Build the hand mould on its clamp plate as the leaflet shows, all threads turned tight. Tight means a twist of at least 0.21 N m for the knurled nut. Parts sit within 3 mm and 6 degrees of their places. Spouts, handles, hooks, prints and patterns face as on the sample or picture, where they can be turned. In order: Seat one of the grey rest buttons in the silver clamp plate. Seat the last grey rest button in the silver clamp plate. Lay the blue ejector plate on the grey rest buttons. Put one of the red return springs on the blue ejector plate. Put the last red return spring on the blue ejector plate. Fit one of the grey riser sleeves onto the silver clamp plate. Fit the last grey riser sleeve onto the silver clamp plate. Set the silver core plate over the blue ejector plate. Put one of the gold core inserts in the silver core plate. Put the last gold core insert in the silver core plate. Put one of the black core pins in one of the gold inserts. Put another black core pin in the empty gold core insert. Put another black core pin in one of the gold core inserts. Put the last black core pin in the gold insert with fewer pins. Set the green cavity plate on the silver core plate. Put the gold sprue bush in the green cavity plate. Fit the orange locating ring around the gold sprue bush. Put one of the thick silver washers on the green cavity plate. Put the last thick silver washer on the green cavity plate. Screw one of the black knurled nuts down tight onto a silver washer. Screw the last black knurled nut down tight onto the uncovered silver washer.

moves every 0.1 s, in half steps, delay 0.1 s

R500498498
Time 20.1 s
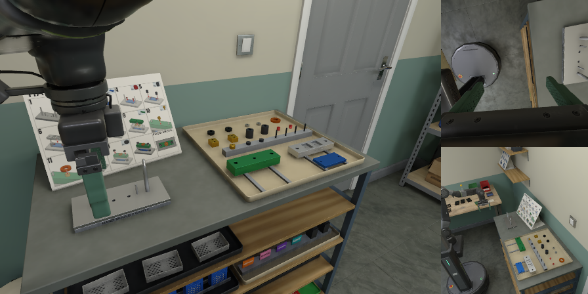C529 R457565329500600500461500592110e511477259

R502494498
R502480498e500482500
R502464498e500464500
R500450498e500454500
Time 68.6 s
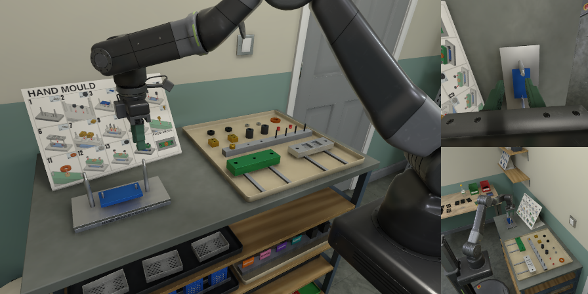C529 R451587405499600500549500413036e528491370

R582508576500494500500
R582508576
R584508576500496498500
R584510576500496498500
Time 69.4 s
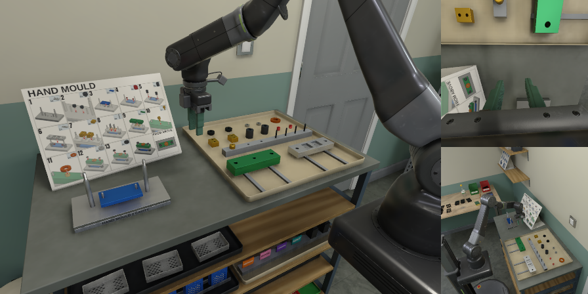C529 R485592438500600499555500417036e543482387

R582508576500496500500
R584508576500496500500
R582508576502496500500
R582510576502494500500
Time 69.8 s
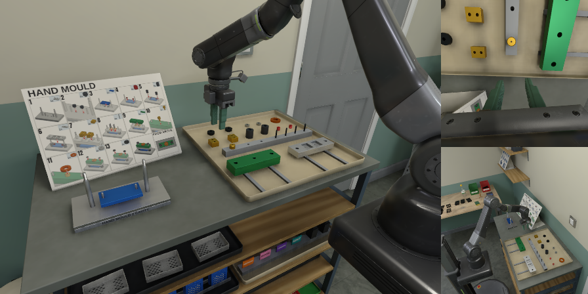C529 R503594454499600499558500418036e550481396

R584510576
R584510576500496498500
R582508576500496498500
R582508576500494500500
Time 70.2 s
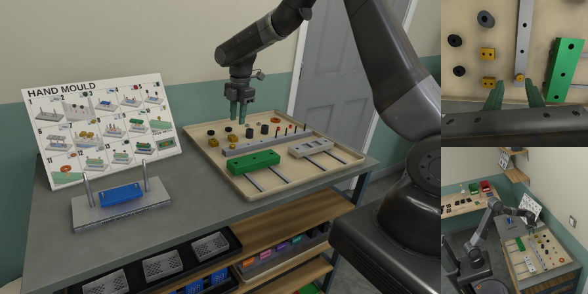C529 R520597471500600499561499420036e557482406

R582508576
R582510576502496500500
R582510576502496500500
R582510574502496500500
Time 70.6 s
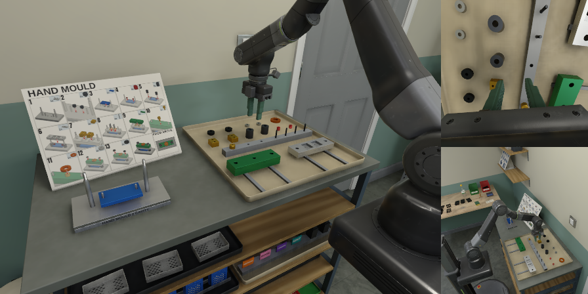C529 R537599487500600499563500423036e564485416

R582508576502496500500
R582510576500494498500
R580512574
R578518572500496500500
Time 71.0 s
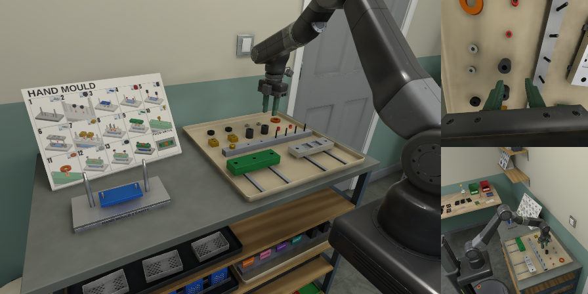C529 R554601504500600499566500425036e572491427

R566540560502496500500
R552562546
R528560526
R510544508
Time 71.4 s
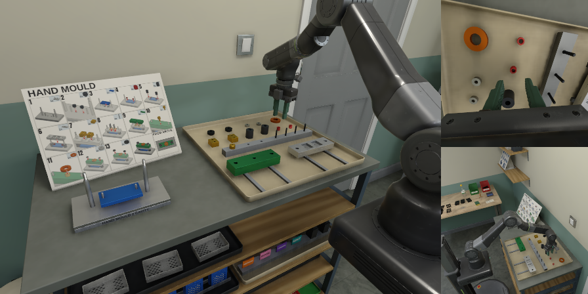C529 R567611516500600499567500426036e577501437

R500520498
R500506498
hold
R500498498500498500500
hold
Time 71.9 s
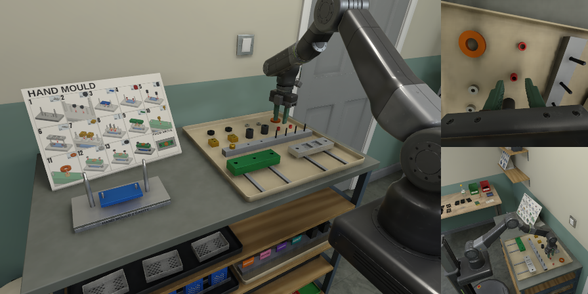C529 R568615517500600500567500426036e577505440

hold
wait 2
R498498498
R496500496
hold
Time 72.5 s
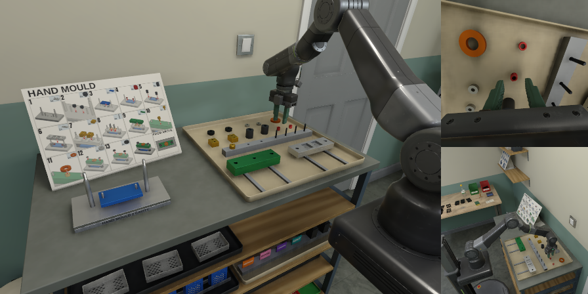C529 R567615516500600500568500427036e577505440

hold
hold
R502506500
R502514500
R500528500
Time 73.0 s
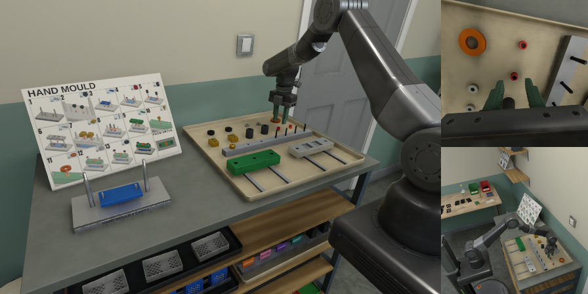C529 R567616516500600500568500427036e577505440

R500534498
R500530498500502500500
R500518498
hold
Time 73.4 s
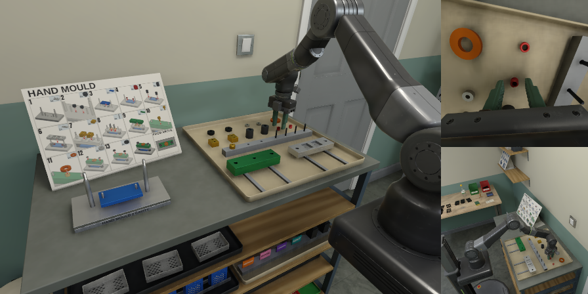C529 R567622517500600500568500426036e576509442

hold
R500498498502500500464
hold
hold
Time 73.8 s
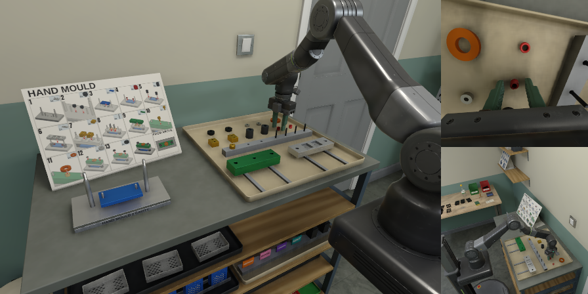C529 R567624517500600500567500426036e576509442

hold
hold
hold
hold
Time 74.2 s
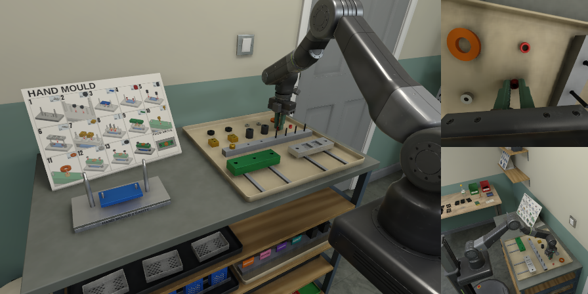C529 R567624517500600500567500426014e576509442

hold
R500482498
R498462496
R490434488
R478416476500498500500
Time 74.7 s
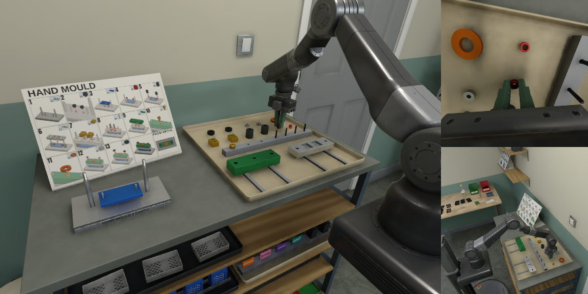C529 R567620517500600501567500426014e577507441

R458422458500496500500
R438442440498496500500
R426466430498496500500
R420480424500496500500
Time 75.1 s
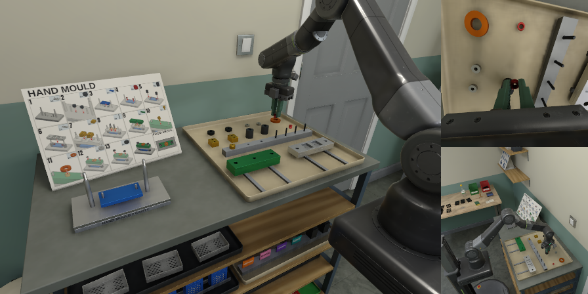C529 R559605509500600500569500428014e574496432

R420486422500496500500
R420486422500496500500
R420486424500496500500
R420486424498496500500
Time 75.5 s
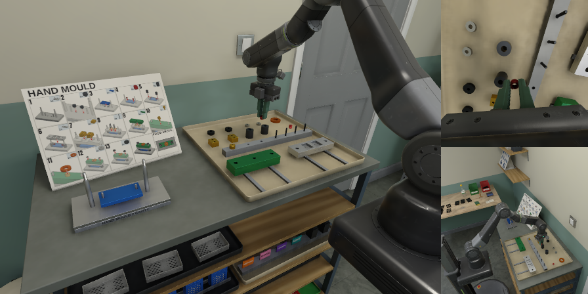C529 R542602493500600501571500430014e566489421

R422486424498494500500
R422488424500494502500
R420486424500496502500
R420486424500496500500
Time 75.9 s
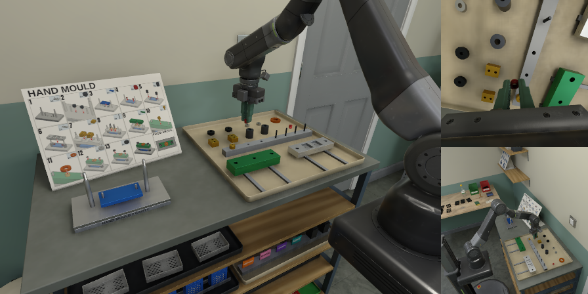C529 R525599477500600500574500432014e559485411

R422486424500496500500
R422486426500496502500
R422486426500496502500
R422486424498494500500
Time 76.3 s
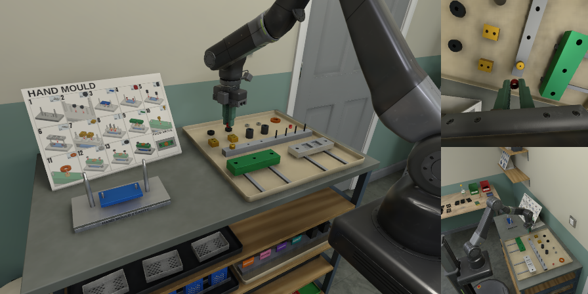C529 R507597461500600501575500434014e552482401

R422486424498494500500
R422488424500496500500
R422488424500496502500
R422486424500496502500
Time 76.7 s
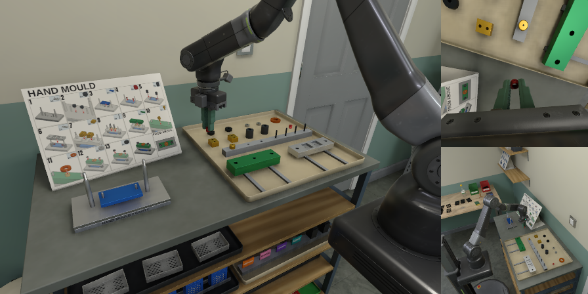C529 R490594445500600500578500437014e545483392

R422486426500496500500
R422486426500496500500
R422486426498494502500
R424486424
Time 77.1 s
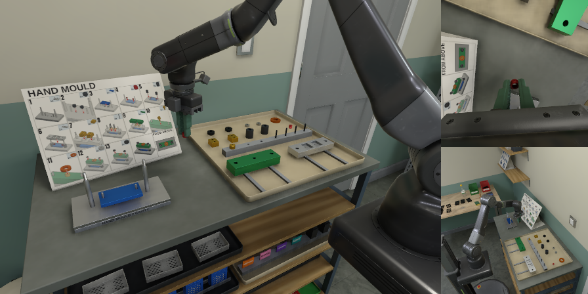C529 R473592429501600501580500440014e538485383

R424486424500496500500
R422486424500496500500
R422486426500494500500
R424486426
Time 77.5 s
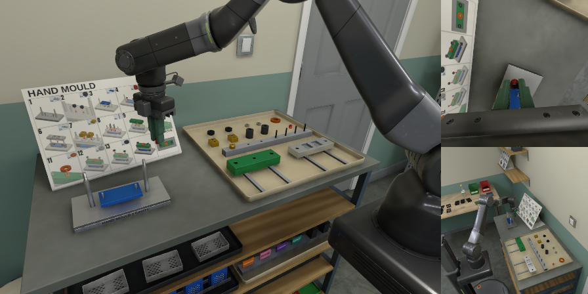C529 R456589413500600500582500442014e530490375

R424486426500496502500
R422486424500496502500
R422488424500496502500
R426496428500494500500
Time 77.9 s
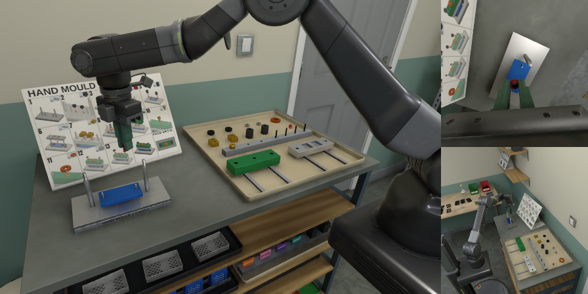C529 R439586397500600500583500445014e522498367

R446532448
R468572468
R490596488
R498596496
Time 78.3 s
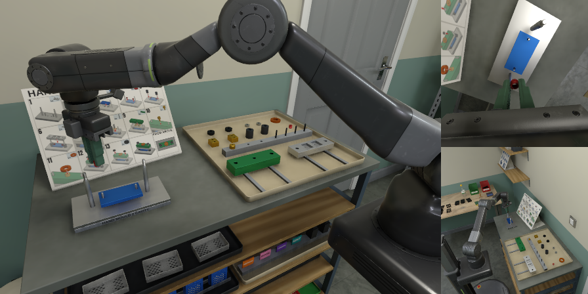C529 R427593386501600501585500447014e513511362

R504576498
R504548498
R502520500
hold
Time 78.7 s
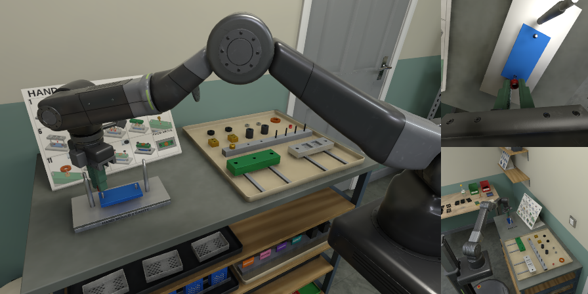C529 R426610385500600500585500447014e510518362

hold
hold
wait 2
R506496500
hold
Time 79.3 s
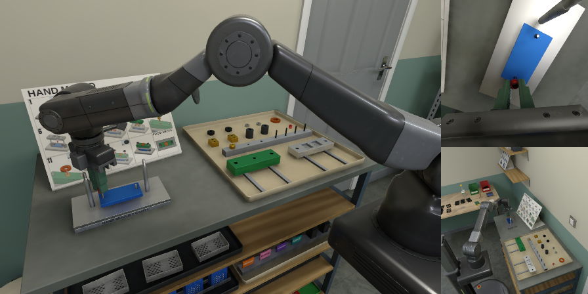C529 R426611385500600500585500447014e509518362

hold
hold
R502508498500500502500
R502516498
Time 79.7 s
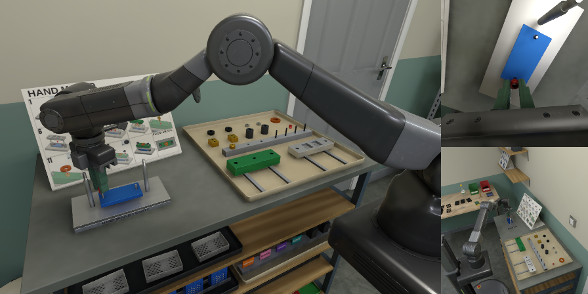C529 R426611386500600500585500447014e510518362

R504520500
R502516500
R502510500
R502502498500500500511
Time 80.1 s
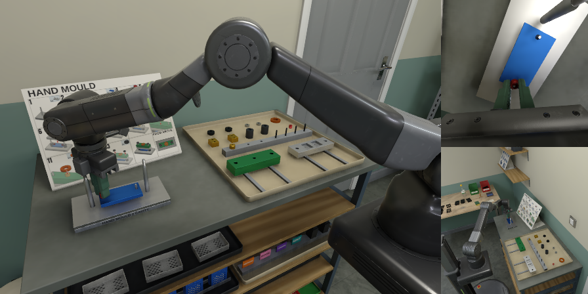C529 R426615386500600500585500447014e509519362

hold
hold
hold
hold
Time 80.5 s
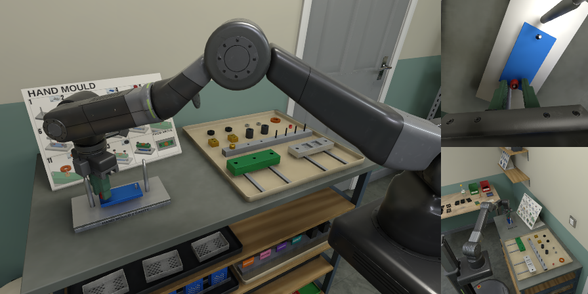C529 R426615385500600500585500447025e509520362

hold
R502482500
R502460500
R504428500
R504406500
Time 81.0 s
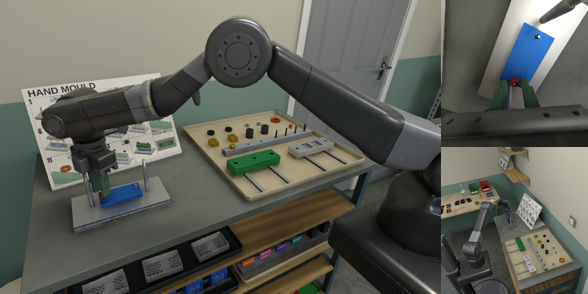C529 R426612386500600500585500447025e509518362

R506392502
R514396508500500500511
R540426532
R566462556
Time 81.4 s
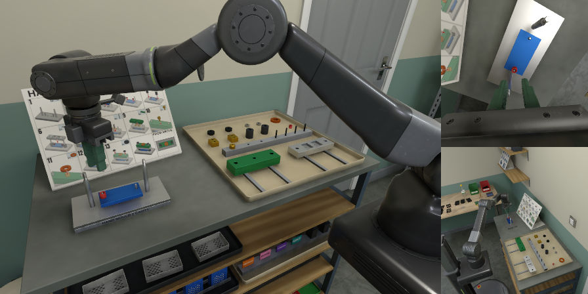C529 R427591386499600500585501447025e514508362

R582490570
R586502572
R586508572
R586508572
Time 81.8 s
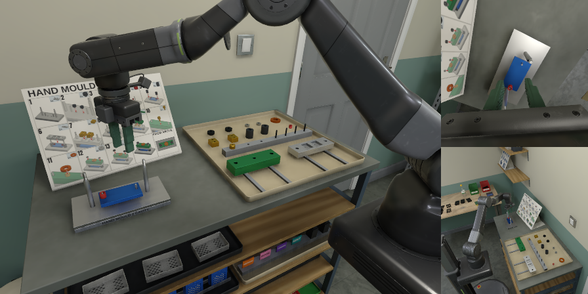C529 R443587400499600500585501447036e524495368

R586508572
R586506572
R586506572
R586506572
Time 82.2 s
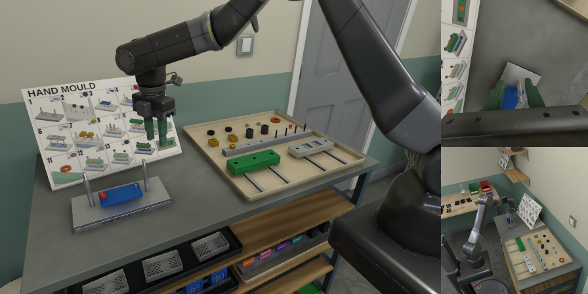C529 R460589415499600500585501447036e533487376

R586508572
R584508572
R584506572
R586506572
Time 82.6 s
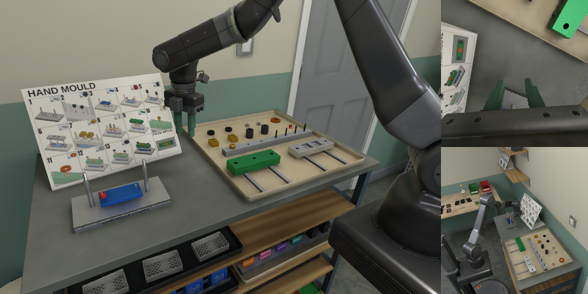C529 R478591431499600500585501447036e541483384

R586508572
R586508572
R586508572
R586508572
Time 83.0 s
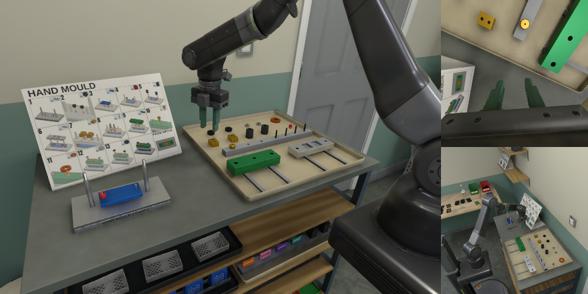C529 R496593447499600500585501447036e549480392

R586508572
R584506572
R584508572
R584508572
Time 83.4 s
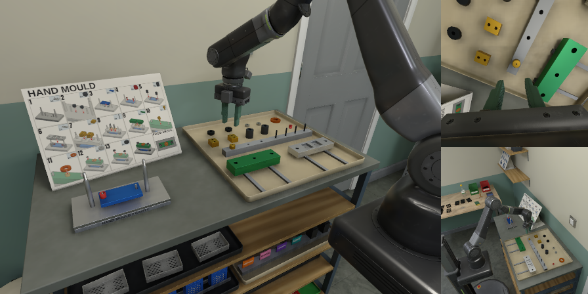C529 R513595462499600500585501447036e556480401

R586508572
R586506572
R584506572
R584508572
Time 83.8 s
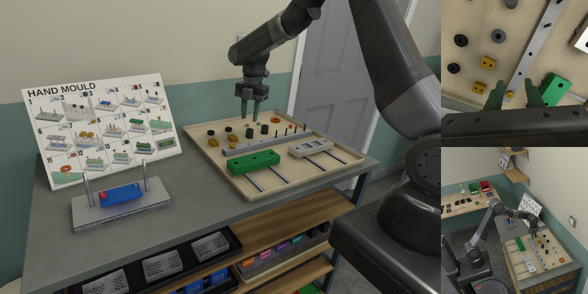C529 R531597478499600500585500447036e563482411

R584510572
R584508572
R584508570
R584506570500502498500
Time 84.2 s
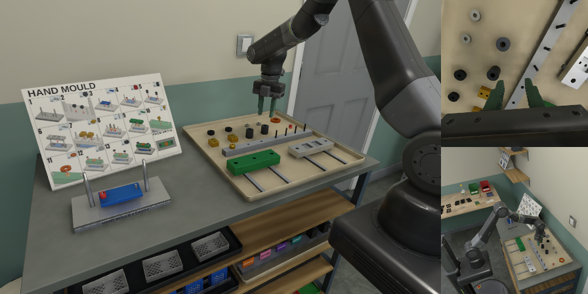C529 R549599493499600500585500447036e571486421

R584508572
R584508572
R584510570
R580516568
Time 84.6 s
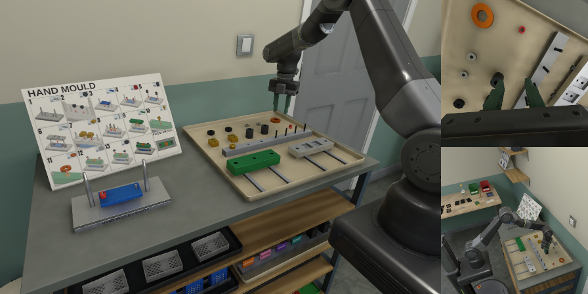C529 R567601509500600499584500447036e579493431

R566540558
R550562544
R528560524
R512542506
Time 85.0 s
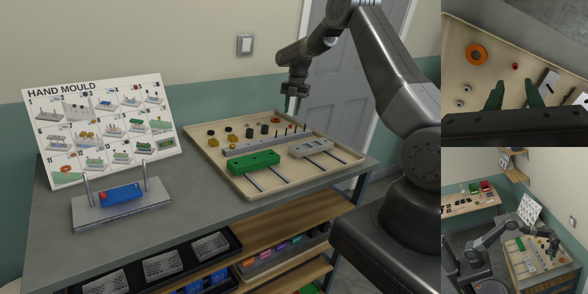C529 R581609522500600499584500446036e585504442

R502520498
hold
hold
hold
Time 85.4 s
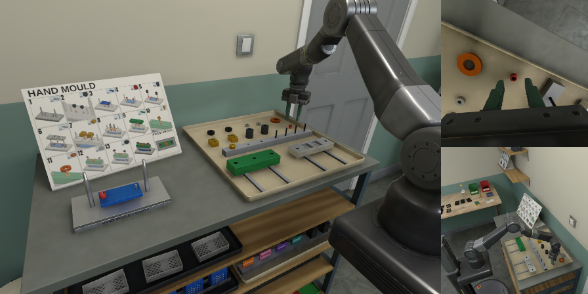C529 R583615523500600500584500446036e586508444

hold
hold
R496498496
hold
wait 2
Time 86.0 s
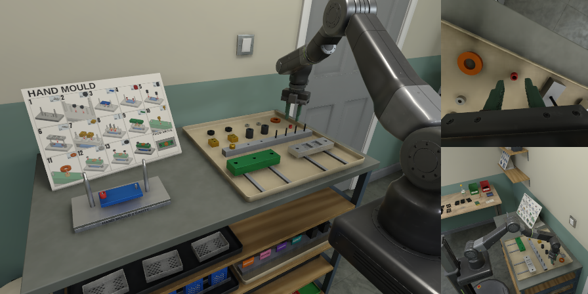C529 R582615523500600500584500446036e585508444

R500506498
R498516498
R498530498
R500536498
R500532498
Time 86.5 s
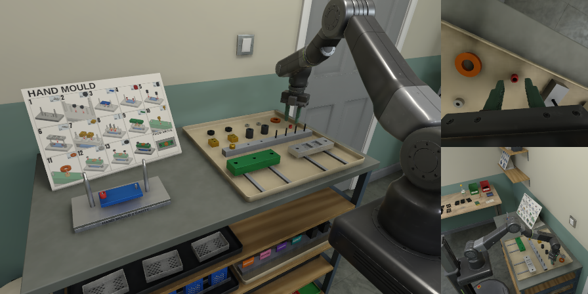C529 R582619523500600500584500446036e585510445

R500518498
R500508498
hold
hold
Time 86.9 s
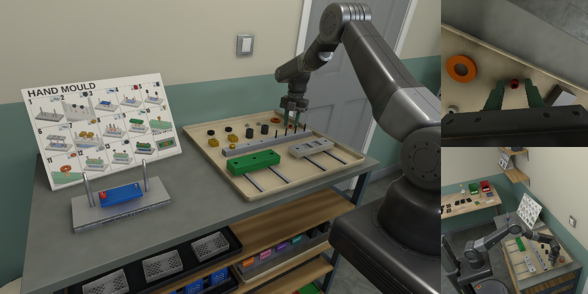C529 R582624523500600500584500446036e585512446

R500498498502500502464
hold
R500496498500500500500
hold
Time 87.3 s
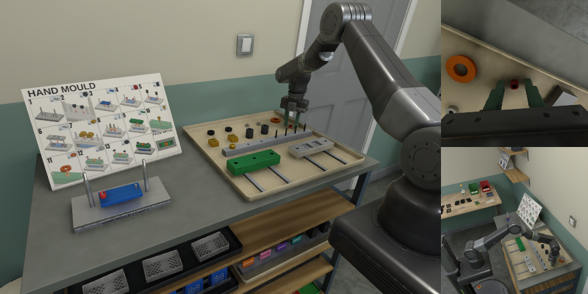C529 R582624523499600500584501446027e585512446

hold
hold
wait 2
R500482498
R498462496
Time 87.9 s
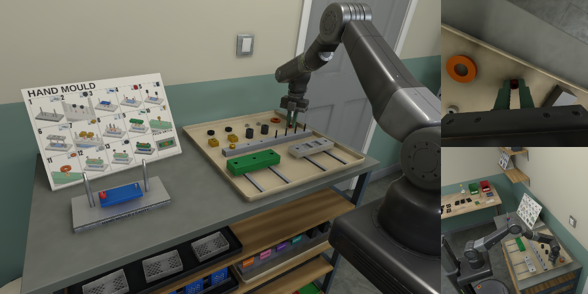C529 R582624523500600500584500446014e585512446

R488432486
R474414474
R452420454
R434444438
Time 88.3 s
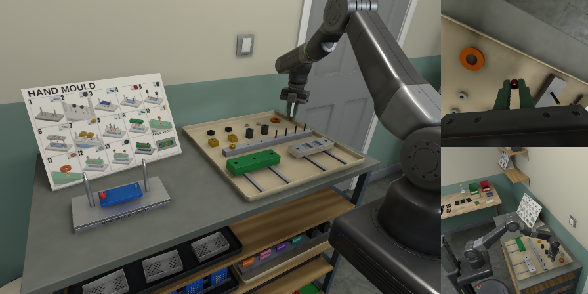C529 R580611521500600500584500446014e584504441

R422466426
R418478422
R418484422
R418486422
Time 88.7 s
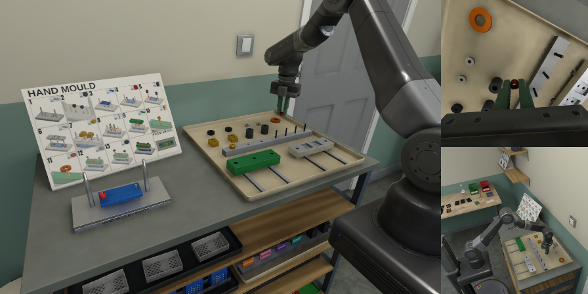C529 R564603506500600500584500446014e577492430

R418486422
R418486420
R418486420
R418486422
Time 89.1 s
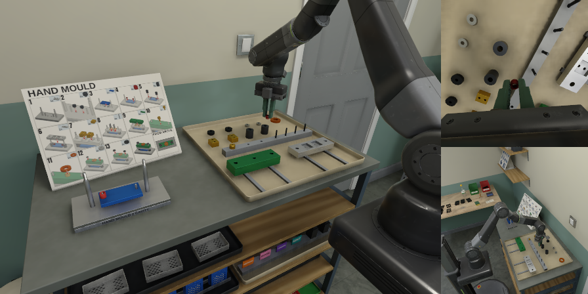C529 R547600490500600500584500446014e569486419

R418486422
R418484422
R420486422
R420486422
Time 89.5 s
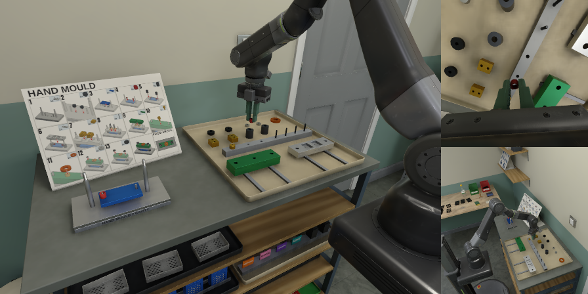C529 R529597474500600500584500446014e562481409

R418486422
R418486422
R420486422
R420484422
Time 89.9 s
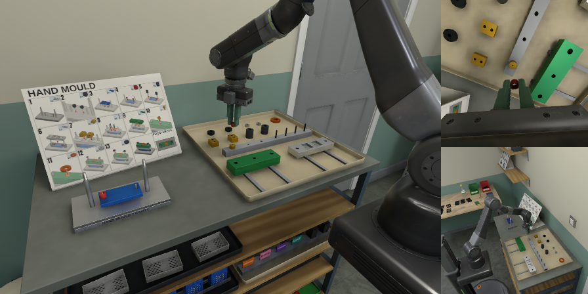C529 R511595457500600500584500446014e555479398

R420484422
R420486424500498502500
R420486424
R420486422
